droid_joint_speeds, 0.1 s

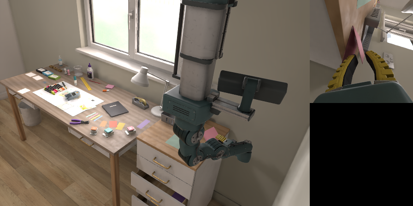R joints -68 14 51 14 81 -83 -41, -20 527 44, -87 45 -19, -38 -38 85, 24. Torso joints 348. Base. Camera 366 -778 1048, -50 70 -51, 79 60 5

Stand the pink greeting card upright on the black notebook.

[-0.09, 0.10, -0.13, 0.00, 0.02, 0.09, -0.02, 0.75, 0.000, 0.000, 0.000, 0.00]
